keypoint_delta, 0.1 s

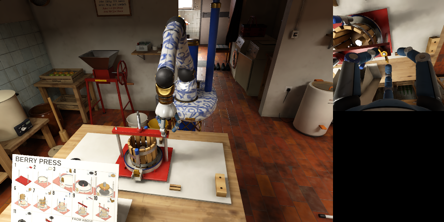R -15 509 673, 0 100 0, 68 0 -74, 46, tips 0 -31 147, 27 15 147, -27 15 146. Base. Camera 1545, -2 52 86, 100 3 0

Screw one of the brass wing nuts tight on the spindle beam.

R494500495498501504503501497t500498500i500501500m500501500 B500500500
